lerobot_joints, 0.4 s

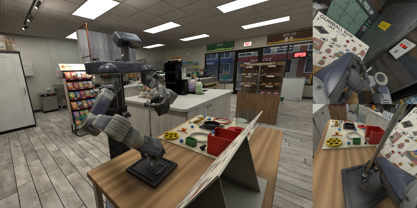R joints 65 57 -51 59 86 -99 -47, 467 -393 964, -28 32 -91, 76 65 0, 35, tips 15 22 124, 23 72 125, 6 72 125, -10 40 67, -21 39 60. L joints -26 68 -59 58 23 -24 116, 479 -405 1180, -16 -97 -18, -99 16 2, 0, tips 19 -35 106, 19 -53 108, 6 -45 63, -10 -43 56, -22 -42 51. Torso joints 632. Base. Camera 769 -852 1314, -49 84 -22, 87 49 -4
{"right_j1.pos": 65.1, "right_j2.pos": 57.2, "right_j3.pos": -50.5, "right_j4.pos": 58.9, "right_j5.pos": 85.6, "right_j6.pos": -99.3, "right_j7.pos": -47.3, "right_grip.pos": 37, "right_thumb_x.pos": 15.1, "right_thumb_y.pos": 21.8, "right_thumb_z.pos": 123.9, "right_index_x.pos": 23.3, "right_index_y.pos": 71.8, "right_index_z.pos": 125.2, "right_middle_x.pos": 6.5, "right_middle_y.pos": 72.2, "right_middle_z.pos": 124.9, "right_ring_x.pos": -9.9, "right_ring_y.pos": 40.0, "right_ring_z.pos": 66.5, "right_little_x.pos": -21.0, "right_little_y.pos": 39.3, "right_little_z.pos": 59.7, "left_j1.pos": -26.2, "left_j2.pos": 68.2, "left_j3.pos": -59.0, "left_j4.pos": 58.2, "left_j5.pos": 22.6, "left_j6.pos": -24.3, "left_j7.pos": 115.9, "left_grip.pos": 0, "left_thumb_x.pos": 18.7, "left_thumb_y.pos": -35.3, "left_thumb_z.pos": 106.4, "left_index_x.pos": 19.5, "left_index_y.pos": -53.2, "left_index_z.pos": 108.2, "left_middle_x.pos": 6.4, "left_middle_y.pos": -44.8, "left_middle_z.pos": 62.8, "left_ring_x.pos": -10.0, "left_ring_y.pos": -43.4, "left_ring_z.pos": 55.6, "left_little_x.pos": -21.8, "left_little_y.pos": -41.6, "left_little_z.pos": 50.6, "t1.pos": 631.9, "forward.pos": 0.0, "left.pos": 0.0, "turn_left.pos": 0.0}

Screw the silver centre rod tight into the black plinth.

{"right_j1.pos": 65.1, "right_j2.pos": 57.2, "right_j3.pos": -50.5, "right_j4.pos": 59.0, "right_j5.pos": 85.6, "right_j6.pos": -99.3, "right_j7.pos": -47.3, "right_grip.pos": 26, "right_thumb_x.pos": 15.3, "right_thumb_y.pos": 27.0, "right_thumb_z.pos": 123.9, "right_index_x.pos": 23.3, "right_index_y.pos": 65.4, "right_index_z.pos": 125.2, "right_middle_x.pos": 6.4, "right_middle_y.pos": 65.7, "right_middle_z.pos": 124.9, "right_ring_x.pos": -9.9, "right_ring_y.pos": 40.0, "right_ring_z.pos": 66.7, "right_little_x.pos": -20.6, "right_little_y.pos": 39.3, "right_little_z.pos": 59.7, "left_j1.pos": -26.2, "left_j2.pos": 68.2, "left_j3.pos": -59.0, "left_j4.pos": 58.4, "left_j5.pos": 22.6, "left_j6.pos": -24.4, "left_j7.pos": 115.9, "left_grip.pos": 0, "left_thumb_x.pos": 19.8, "left_thumb_y.pos": -40.3, "left_thumb_z.pos": 103.7, "left_index_x.pos": 19.9, "left_index_y.pos": -48.9, "left_index_z.pos": 105.7, "left_middle_x.pos": 6.4, "left_middle_y.pos": -44.9, "left_middle_z.pos": 62.8, "left_ring_x.pos": -10.2, "left_ring_y.pos": -43.7, "left_ring_z.pos": 55.3, "left_little_x.pos": -21.2, "left_little_y.pos": -40.8, "left_little_z.pos": 51.3, "t1.pos": 631.9, "forward.pos": -0.1, "left.pos": 0.3, "turn_left.pos": 0.0}
